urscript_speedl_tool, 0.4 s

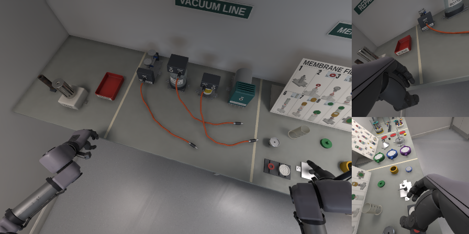R 511 620 58, 14 71 69, 71 41 -57, 45, tips 15 17 124, 23 77 126, 5 77 125, -11 40 66, -27 38 59. L -387 759 193, 7 100 1, 9 0 -100, 26, tips 15 -26 124, 22 -68 126, 5 -67 125, -11 -40 67, -27 -37 60. Base. Camera 827, 0 92 39, 100 0 0

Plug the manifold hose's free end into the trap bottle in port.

speedl(in_tool([0.000, 0.000, 0.000, 0.00, 0.00, 0.00]), a=5) # right
rq_move(135) # right
set_thumb([0.000, 0.000, 0.000]) # right
set_index([0.000, 0.000, 0.000]) # right
set_middle([0.000, 0.000, 0.000]) # right
set_ring([0.000, 0.000, 0.000]) # right
set_little([0.000, 0.000, 0.000]) # right
speedl(in_tool([0.000, 0.000, 0.000, 0.00, 0.00, 0.00]), a=5) # left
rq_move(185) # left
set_thumb([0.000, 0.000, 0.000]) # left
set_index([0.000, 0.000, 0.000]) # left
set_middle([0.000, 0.000, 0.000]) # left
set_ring([0.000, 0.000, 0.000]) # left
set_little([0.000, 0.000, 0.000]) # left
set_base([-0.039, -0.125, -0.594])
